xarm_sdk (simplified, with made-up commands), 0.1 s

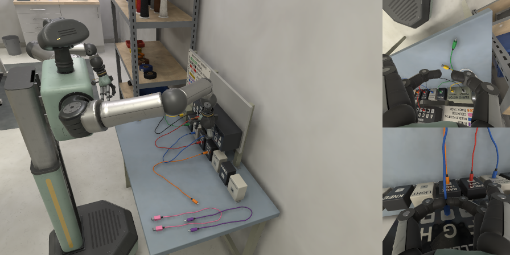R 653 -147 180, 9 9 -99, 3 99 10, 1, tips 0 -10 129, 23 77 145, 0 8 131, -23 78 145. L 268 444 150, 28 -27 -92, 52 85 -9, 16, tips 0 18 129, 23 -101 131, 0 -16 130, -23 -103 129. Base. Camera 99 -1102 1020, 35 73 -59, 92 -39 8
right.set_servo_cartesian([652.7, -147.1, 179.9, 174.5, 5.0, 177.6])
right.set_gripper_position(4)
right.move_thumb(0.0, -10.3, 129.1)
right.move_index(23.0, 77.5, 145.1)
right.move_middle(0.0, 8.0, 131.1)
right.move_ring(-23.0, 77.9, 144.7)
left.set_servo_cartesian([268.0, 444.3, 149.8, -174.6, 22.2, 150.4])
left.set_gripper_position(107)
left.move_thumb(0.0, 17.6, 128.8)
left.move_index(23.0, -100.9, 130.7)
left.move_middle(0.0, -16.0, 130.4)
left.move_ring(-23.0, -102.7, 128.9)
base.move(0.0, 0.0, 0.0)

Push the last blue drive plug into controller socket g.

right.set_servo_cartesian([667.3, -148.1, 182.3, 174.3, 5.7, 177.4])
right.set_gripper_position(0)
right.move_thumb(0.0, 2.5, 120.6)
right.move_index(23.0, 77.2, 145.2)
right.move_middle(0.0, -12.6, 115.6)
right.move_ring(-23.0, 78.6, 144.6)
left.set_servo_cartesian([269.4, 444.0, 149.4, -174.6, 22.0, 150.4])
left.set_gripper_position(106)
left.move_thumb(0.0, 17.5, 128.9)
left.move_index(23.0, -103.2, 128.5)
left.move_middle(0.0, -16.8, 130.1)
left.move_ring(-23.0, -103.5, 128.8)
